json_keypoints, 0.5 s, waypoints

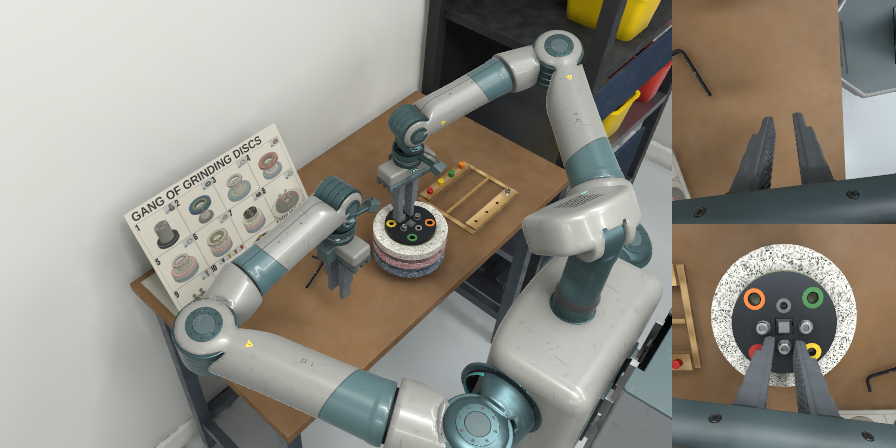R 527 -233 129, 0 0 -100, 24 97 0, 22. L 493 39 147, 0 0 -100, -100 7 0, 22. Base. Camera -75 694 1275, 45 -51 -73, -77 -64 -2
{"right": {"points": [527.4, -233.2, 248.5, 521.9, -253.9, 128.5, 532.0, -212.6, 128.5]}, "left": {"points": [493.5, 39.3, 266.8, 472.5, 40.7, 146.8, 514.2, 37.6, 146.8]}, "base": [0.0, 0.0, 0.000]}

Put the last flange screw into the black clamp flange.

{"right": {"points": [527.0, -232.5, 261.0, 521.7, -253.3, 141.0, 531.8, -212.1, 140.9]}, "base": [0.1, 0.0, 0.000]}
